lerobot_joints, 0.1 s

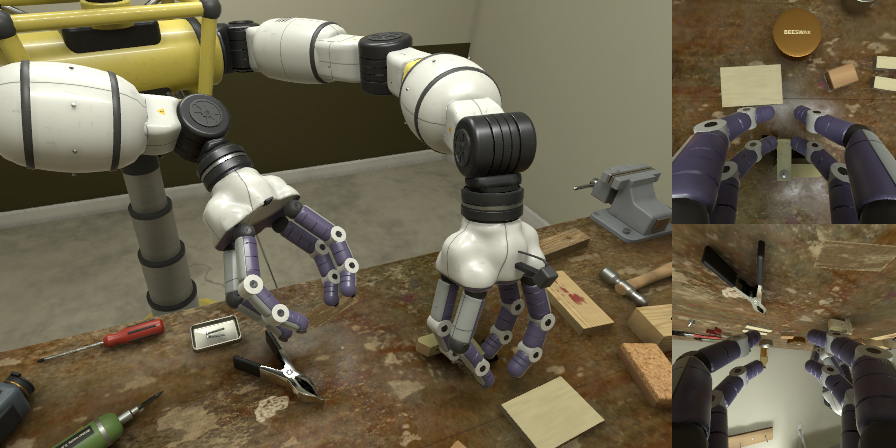R joints 109 16 -107 102 49 -68 1, 863 34 1035, 79 13 -60, -17 99 -1, 76, tips 29 -50 234, 29 51 235, -29 50 235, -29 -51 235. L joints 97 16 -96 45 -87 73 -77, 1058 237 964, 33 -10 -94, -27 -96 1, 30, tips 29 28 234, 29 -28 234, -29 -23 234, -29 24 234. Torso joints 579. Camera 1258 -235 1534, -64 50 -58, 59 81 4
{"right_j1.pos": 108.6, "right_j2.pos": 15.6, "right_j3.pos": -106.8, "right_j4.pos": 102.4, "right_j5.pos": 49.5, "right_j6.pos": -67.5, "right_j7.pos": 1.2, "right_grip.pos": 38, "right_thumb_x.pos": 29.5, "right_thumb_y.pos": -50.3, "right_thumb_z.pos": 234.3, "right_index_x.pos": 29.5, "right_index_y.pos": 51.3, "right_index_z.pos": 234.6, "right_middle_x.pos": -29.5, "right_middle_y.pos": 50.4, "right_middle_z.pos": 234.7, "right_ring_x.pos": -29.5, "right_ring_y.pos": -50.5, "right_ring_z.pos": 234.7, "left_j1.pos": 97.4, "left_j2.pos": 16.1, "left_j3.pos": -95.9, "left_j4.pos": 44.7, "left_j5.pos": -86.6, "left_j6.pos": 72.7, "left_j7.pos": -76.6, "left_grip.pos": 15, "left_thumb_x.pos": 29.5, "left_thumb_y.pos": 28.0, "left_thumb_z.pos": 234.4, "left_index_x.pos": 29.5, "left_index_y.pos": -28.0, "left_index_z.pos": 234.4, "left_middle_x.pos": -29.5, "left_middle_y.pos": -22.6, "left_middle_z.pos": 234.1, "left_ring_x.pos": -29.5, "left_ring_y.pos": 23.5, "left_ring_z.pos": 234.2, "t1.pos": 579.3}

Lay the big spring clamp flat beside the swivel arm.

{"right_j1.pos": 108.7, "right_j2.pos": 20.8, "right_j3.pos": -107.4, "right_j4.pos": 105.5, "right_j5.pos": 51.2, "right_j6.pos": -63.6, "right_j7.pos": -3.2, "right_grip.pos": 38, "right_thumb_x.pos": 29.5, "right_thumb_y.pos": -50.4, "right_thumb_z.pos": 234.3, "right_index_x.pos": 29.5, "right_index_y.pos": 51.9, "right_index_z.pos": 233.9, "right_middle_x.pos": -29.5, "right_middle_y.pos": 50.5, "right_middle_z.pos": 234.7, "right_ring_x.pos": -29.5, "right_ring_y.pos": -50.7, "right_ring_z.pos": 234.6, "left_j1.pos": 97.3, "left_j2.pos": 15.8, "left_j3.pos": -95.8, "left_j4.pos": 43.5, "left_j5.pos": -86.5, "left_j6.pos": 72.7, "left_j7.pos": -77.8, "left_grip.pos": 15, "left_thumb_x.pos": 29.5, "left_thumb_y.pos": 27.9, "left_thumb_z.pos": 234.4, "left_index_x.pos": 29.5, "left_index_y.pos": -28.6, "left_index_z.pos": 234.9, "left_middle_x.pos": -29.5, "left_middle_y.pos": -11.4, "left_middle_z.pos": 230.1, "left_ring_x.pos": -29.5, "left_ring_y.pos": 11.7, "left_ring_z.pos": 230.0, "t1.pos": 579.1}
